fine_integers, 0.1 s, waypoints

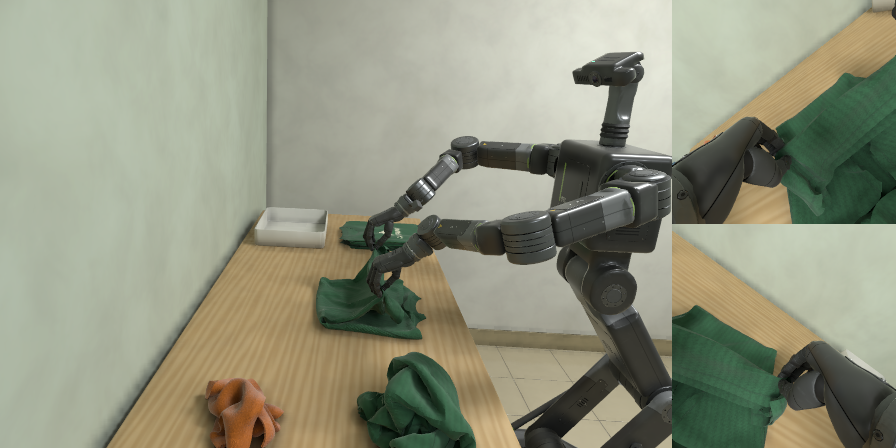R 575 -168 151, 12 7 -99, 99 -1 12, 0, tips 14 49 120, 18 58 125, 3 56 124, -13 52 121, -28 54 109. L 565 69 113, 9 -7 -99, -99 4 -9, 0, tips 16 -48 120, 17 -61 125, 4 -57 124, -12 -53 122, -28 -55 109. Base. Camera 669 1338 678, 2 -96 -29, -100 -4 5
57536,-16763,15094,21955,21833,2057,0,1372,4890,11987,1824,5834,12498,257,5631,12382,-1285,5233,12144,-2799,5446,10946,56487,6926,11280,-21563,22550,-1804,0,1632,-4757,12001,1738,-6092,12518,365,-5695,12401,-1241,-5349,12204,-2784,-5541,10915,0,0,0

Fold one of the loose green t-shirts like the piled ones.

58395,-16808,16105,22038,21923,1947,124,1997,7148,10593,1958,3796,11599,444,4797,12010,-1286,5223,12143,-2792,5442,10947,58403,7122,14065,-21701,22134,-2021,0,1984,-7072,10670,1958,-3887,11618,445,-4859,12000,-1241,-5397,12201,-2777,-5604,10916,6,-27,0
